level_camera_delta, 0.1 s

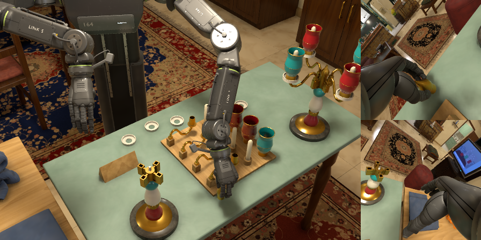R -250 722 817, 0 100 0, 9 0 -100, 81, tips 13 -10 103, 18 89 104, 3 90 105, -11 90 102, -24 88 86. L 125 1023 800, 0 100 0, -33 0 94, 23, tips 13 -21 104, 20 -56 105, 5 -58 105, -8 -33 49, -18 -34 44. Base. Camera 1090, 0 67 74, 100 1 0

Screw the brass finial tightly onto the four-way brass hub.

R500500501 L492442499500503500485t501483495i499508498m500508497r500499499l500499499 B500500500
